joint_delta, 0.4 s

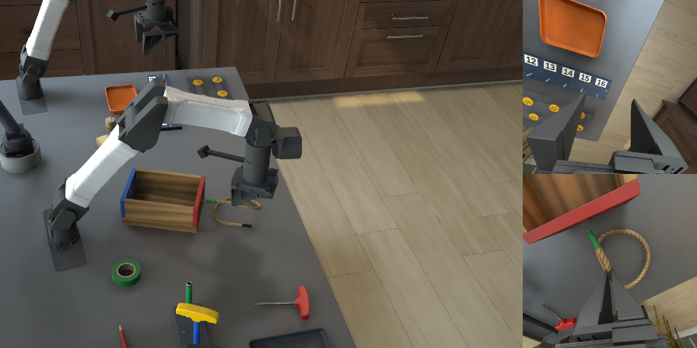R joints -11 39 66 75 92 25, 454 -363 63, 0 -3 -100, 59 80 -2, 6. L joints 0 25 73 82 89 0, 397 296 125, -1 -1 -100, 0 100 -1, 75. Camera 21 -1327 1075, 34 67 -66, 92 -38 9

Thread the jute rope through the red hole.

R503489511500500502494
